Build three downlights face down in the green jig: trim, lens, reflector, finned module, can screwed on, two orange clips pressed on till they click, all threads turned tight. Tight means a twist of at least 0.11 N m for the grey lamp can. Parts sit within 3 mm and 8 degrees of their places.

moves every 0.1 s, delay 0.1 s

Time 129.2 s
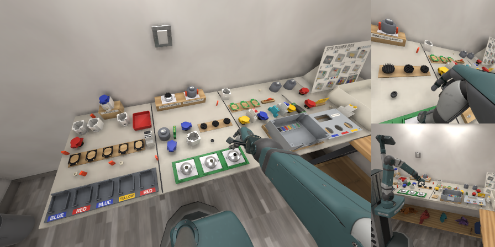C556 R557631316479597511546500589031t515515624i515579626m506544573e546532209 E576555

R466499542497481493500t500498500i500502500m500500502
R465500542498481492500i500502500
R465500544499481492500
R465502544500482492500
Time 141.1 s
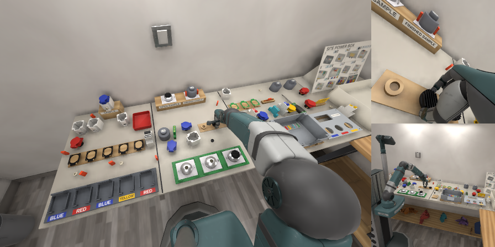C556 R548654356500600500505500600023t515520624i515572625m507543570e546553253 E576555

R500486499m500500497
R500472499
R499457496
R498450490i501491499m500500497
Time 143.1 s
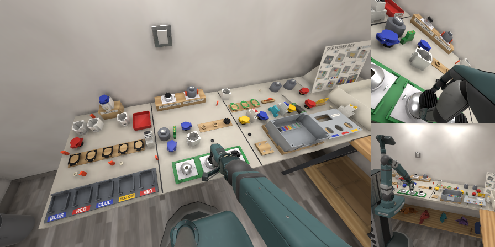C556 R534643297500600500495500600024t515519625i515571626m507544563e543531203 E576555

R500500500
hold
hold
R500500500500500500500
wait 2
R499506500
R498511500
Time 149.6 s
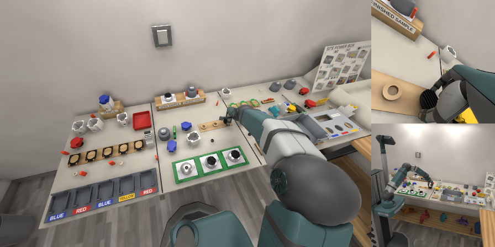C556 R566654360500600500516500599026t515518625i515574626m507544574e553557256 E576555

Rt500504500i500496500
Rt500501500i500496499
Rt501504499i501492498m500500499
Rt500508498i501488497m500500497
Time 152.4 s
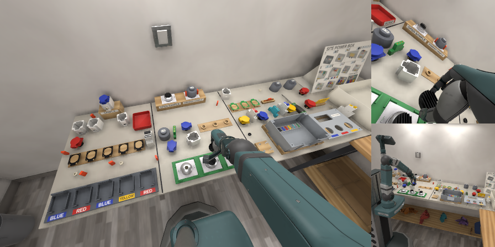C556 R531631302500600501492499600023t515519624i515570626m507544563e543531199 E576555

R481501471499494500500
R488501485
R494500494
hold
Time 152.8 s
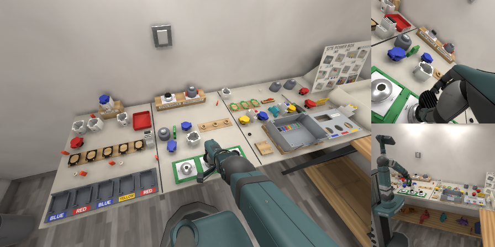C556 R527631295500600500487500599023t515519624i515570626m507544563e544531193 E576555

hold
hold
hold
B496500500
B483500501
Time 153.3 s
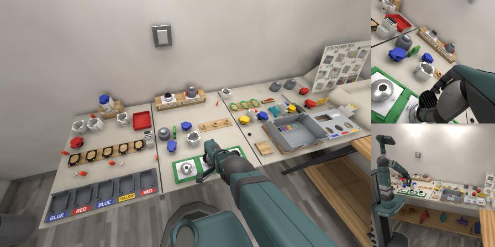C556 R526631294500600500487500599023t515519624i515570626m507544563e544531193 E576555

B467500502
B455500503
B453500504
B460500503
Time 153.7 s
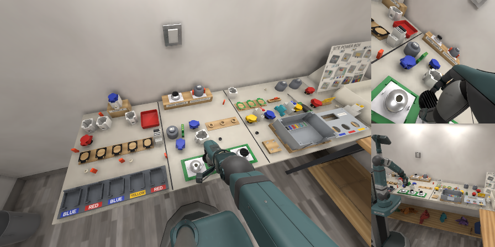C556 R526631294500600500487500599023t515519624i515570626m507544563e546531193 E576555

B476500502
hold
hold
hold
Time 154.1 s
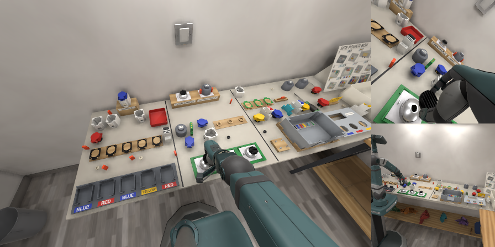C556 R527631294500600500487500599023t515519624i515570626m507544563e544531193 E576555

hold
hold
hold
R500500500
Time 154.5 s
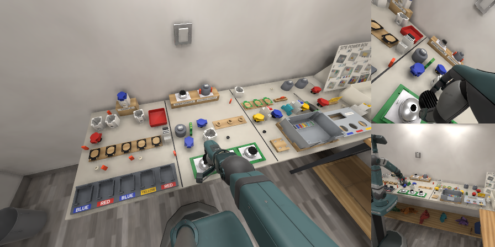C556 R526631294500600500487500599023t515519624i515570626m507544563e544531193 E576555

hold
hold
R500515500
R499530500
R499535501
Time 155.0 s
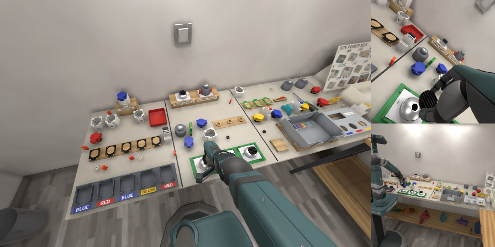C556 R526635295500600500487500599023t515519624i515570626m507544563e544531194 E576555

R499529500
R500521499501500500500
R500515500
R500509500
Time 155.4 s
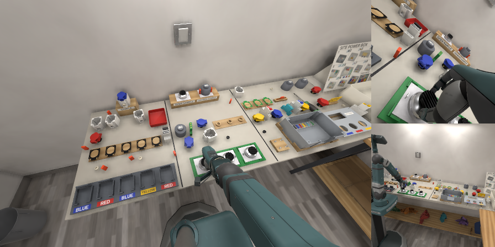C556 R526646295500600500487500599023t515519624i515570626m507544563e542531204 E576555

hold
hold
hold
Rt499506500i501493499m500501500
Rt500502500i500498500
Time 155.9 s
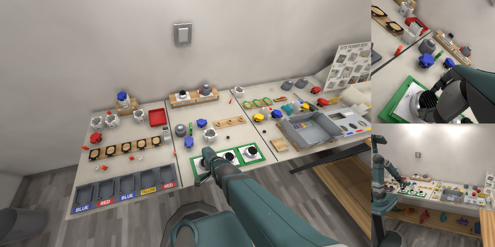C556 R526647295500600500487500599023t515519624i515570626m507544563e542532205 E576555

Rt500499500i500501500m500499500
Rt500497500i500503500m500499500
Rt500495500i500505500
Rt500492500i500510500m500500505
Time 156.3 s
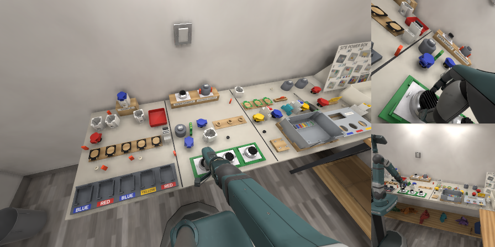C556 R526647295500600500487500599027t514517624i515573626m507544563e542532206 E576555

Rt501496500i501507500m500499507
Rt501499500m500499507
Rm500500506
Rt500502500m499501505
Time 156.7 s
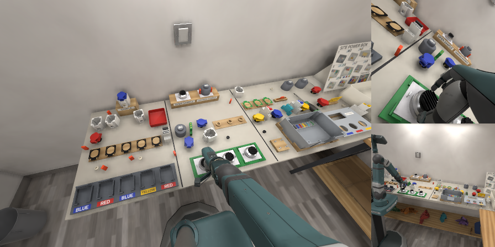C556 R526647295500600500487500599035t515512624i515581626m507543570e542532206 E576555

Rt500501500
hold
hold
R499488505
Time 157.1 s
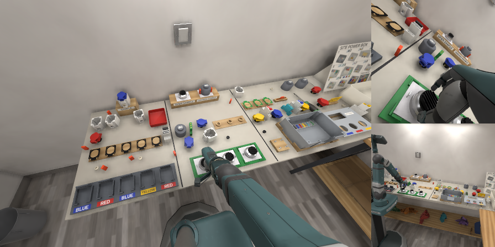C556 R526647295500600500487500599034t515513624i516581626m506544574e542532206 E576555

R498476510
R493465512500499500500t500505500i500496500m500500499
R488461515500497500500t500508499i500492499m501500497
R480471526500496500500t500509499i500492499
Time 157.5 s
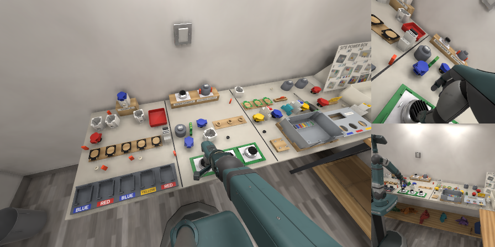C556 R523635300500600500485500599029t515517624i516577626m506544573e543531200 E576555

R473486539500495500500t500499500i500501500m500500501
R469497547500495500500
R468499547500495500500
R469499546500496500500m500500501
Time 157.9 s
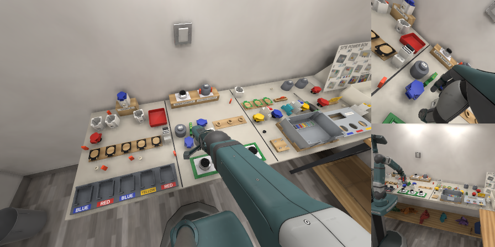C556 R514631314500600500479500598028t515517624i516577626m506544574e540532211 E576555

R468500547501496500500
R469502547501496500500t500499500
R471503543501497500500
R477506534501498501500
